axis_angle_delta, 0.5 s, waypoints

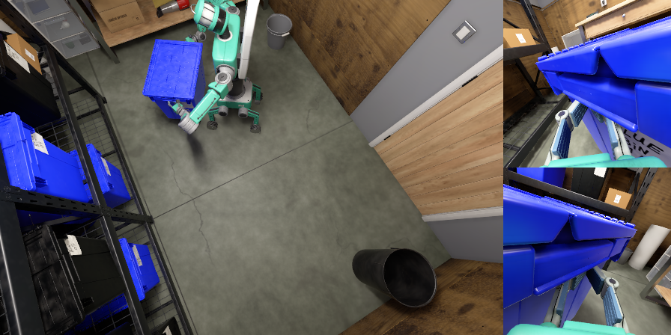R 492 -260 556, 76 64 -7, 65 -76 8, 0. L 491 262 554, 77 -64 -7, -64 -76 -8, 0. Base. Camera -182 1252 2130, -1 -30 -96, -100 -7 4

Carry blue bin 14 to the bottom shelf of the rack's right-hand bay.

right position: 0.0 -0.1 0.3; rotation: 0.47 0.76 -0.44 0.1
left position: 0.0 0.0 0.4; rotation: 1.00 0.06 0.02 0.2
base: 13.6 -5.5 11.2
